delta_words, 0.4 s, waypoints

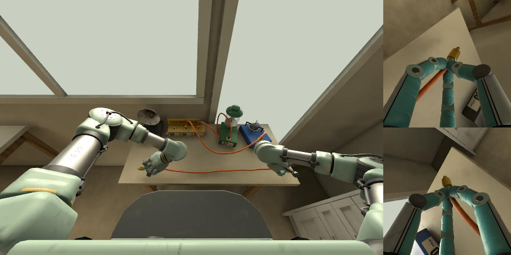R 481 639 284, 71 71 0, -71 71 0, 1, tips 0 -4 147, 9 6 148, -9 6 147. L -228 636 287, -71 71 0, -71 -71 -1, 2, tips 0 7 145, 9 -3 147, -10 -4 147. Base. Head 0 48. Camera 1524, 0 75 67, 100 0 0

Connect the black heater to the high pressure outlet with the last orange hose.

R right 0 open 13t500517490i477486484m523486484 L right 0 open 1t500490494i478510487m520509488 B500500500
